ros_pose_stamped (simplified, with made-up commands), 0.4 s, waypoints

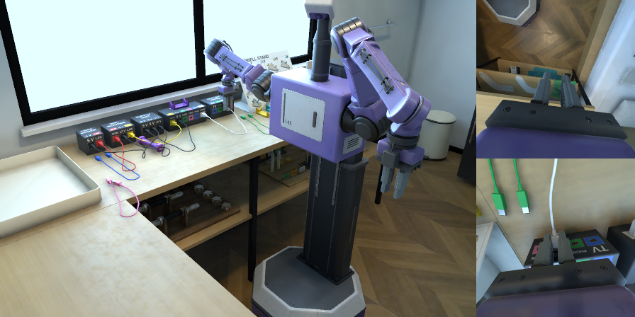R -111 -731 56, 0 -4 -100, 100 1 0, 15. L 329 486 277, 0 0 -100, 0 100 0, 24. Base. Camera 1181 923 801, -57 -69 -45, -77 64 0
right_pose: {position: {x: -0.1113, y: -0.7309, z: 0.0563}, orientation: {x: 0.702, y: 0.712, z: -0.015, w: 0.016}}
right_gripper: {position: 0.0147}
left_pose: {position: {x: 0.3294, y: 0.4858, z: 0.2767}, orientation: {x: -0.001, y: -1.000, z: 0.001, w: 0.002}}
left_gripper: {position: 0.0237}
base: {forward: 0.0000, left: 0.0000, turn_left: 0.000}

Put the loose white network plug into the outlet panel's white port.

right_pose: {position: {x: -0.1105, y: -0.7299, z: 0.0561}, orientation: {x: 0.702, y: 0.712, z: -0.015, w: 0.015}}
right_gripper: {position: 0.0247}
left_pose: {position: {x: 0.3298, y: 0.4861, z: 0.2764}, orientation: {x: -0.001, y: -1.000, z: 0.001, w: 0.002}}
base: {forward: 0.0001, left: 0.0000, turn_left: 0.000}
